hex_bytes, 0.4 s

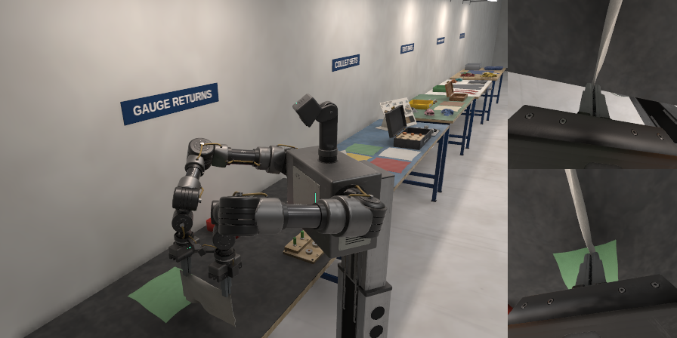R -286 800 1136, -4 100 -5, -61 -6 -79, 2. L -134 799 1014, -4 100 -5, 62 7 78, 2. Base. Camera 985, -2 34 94, 100 5 0

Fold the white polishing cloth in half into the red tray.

60C9DA7586827DF900F8F9FF55377397D83190FF8B800800800
